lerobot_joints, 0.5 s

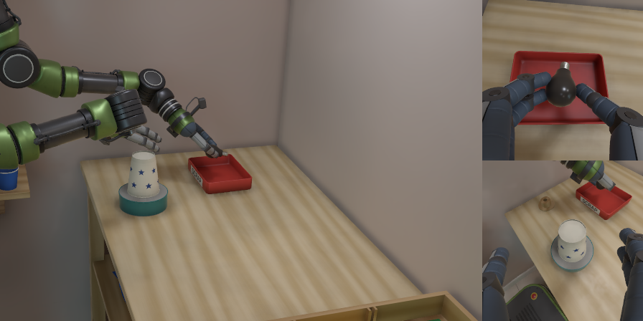R joints -10 -19 117 62 -91 34, 391 4 205, 50 61 -61, 77 -64 0, 126, tips 0 -75 145, 12 74 147, -12 74 146. L joints 0 11 71 57 -59 44, 666 127 91, 70 -10 -71, -15 -99 0, 29, tips 0 23 145, 12 -22 146, -12 -24 147. Torso joints 738. Base. Camera -68 -1469 835, 42 81 -40, 90 -44 6
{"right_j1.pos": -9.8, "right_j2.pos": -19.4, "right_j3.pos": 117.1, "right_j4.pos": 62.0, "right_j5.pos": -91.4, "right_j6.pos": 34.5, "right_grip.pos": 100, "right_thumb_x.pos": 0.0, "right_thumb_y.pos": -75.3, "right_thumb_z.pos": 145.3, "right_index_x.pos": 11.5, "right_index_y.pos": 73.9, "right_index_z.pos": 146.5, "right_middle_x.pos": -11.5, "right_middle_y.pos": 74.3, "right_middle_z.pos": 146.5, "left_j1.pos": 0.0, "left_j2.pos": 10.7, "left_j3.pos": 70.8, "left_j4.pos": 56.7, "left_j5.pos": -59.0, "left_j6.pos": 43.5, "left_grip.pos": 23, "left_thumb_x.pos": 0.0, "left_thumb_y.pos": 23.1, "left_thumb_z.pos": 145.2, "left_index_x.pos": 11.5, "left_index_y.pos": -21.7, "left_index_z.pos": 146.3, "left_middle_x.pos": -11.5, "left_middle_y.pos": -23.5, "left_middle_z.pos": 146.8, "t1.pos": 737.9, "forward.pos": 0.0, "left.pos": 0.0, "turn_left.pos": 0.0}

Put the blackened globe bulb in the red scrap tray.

{"right_j1.pos": -9.8, "right_j2.pos": -19.3, "right_j3.pos": 117.0, "right_j4.pos": 62.0, "right_j5.pos": -91.4, "right_j6.pos": 34.5, "right_grip.pos": 100, "right_thumb_x.pos": 0.0, "right_thumb_y.pos": -75.9, "right_thumb_z.pos": 145.0, "right_index_x.pos": 11.5, "right_index_y.pos": 73.8, "right_index_z.pos": 146.6, "right_middle_x.pos": -11.5, "right_middle_y.pos": 74.2, "right_middle_z.pos": 146.5, "left_j1.pos": -0.2, "left_j2.pos": 15.8, "left_j3.pos": 56.2, "left_j4.pos": 62.0, "left_j5.pos": -54.0, "left_j6.pos": 33.8, "left_grip.pos": 11, "left_thumb_x.pos": 0.0, "left_thumb_y.pos": 13.3, "left_thumb_z.pos": 142.3, "left_index_x.pos": 11.5, "left_index_y.pos": -15.3, "left_index_z.pos": 144.4, "left_middle_x.pos": -11.5, "left_middle_y.pos": -14.1, "left_middle_z.pos": 144.6, "t1.pos": 737.9, "forward.pos": -0.1, "left.pos": 0.0, "turn_left.pos": 0.0}
